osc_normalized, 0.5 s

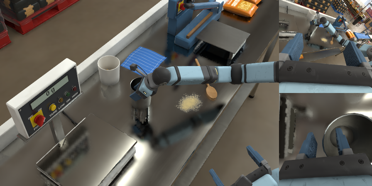R 659 -553 1010, 54 -28 -79, -46 -89 -1, 45. L 522 47 1375, 21 -97 -13, -89 -24 39, 94. Camera 818 390 2040, -12 -67 -73, -99 16 2

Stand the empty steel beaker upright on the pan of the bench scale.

[-0.005, -0.002, -0.002, 0.000, 0.000, 0.000, 0.89, 0.000, -0.001, 0.000, 0.000, 0.000, 0.000, -1.00]
